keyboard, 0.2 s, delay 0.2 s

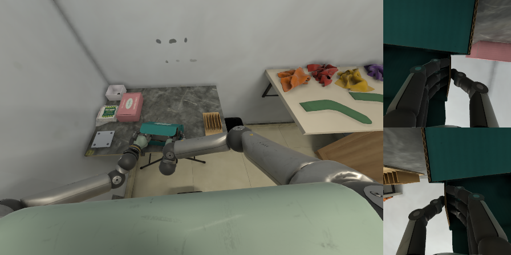R -77 644 383, 12 32 94, -99 -4 14, 0, tips 0 -9 145, 23 6 146, 0 6 147, -23 7 146. L -272 643 404, 7 32 94, -100 4 6, 0, tips 0 12 144, 23 -4 145, 0 -4 146, -23 -3 145. Camera 752, 0 84 55, 100 0 0

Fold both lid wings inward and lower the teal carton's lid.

R> f3 s1 i1 ring 0 1 1 L> f2 s1 i1
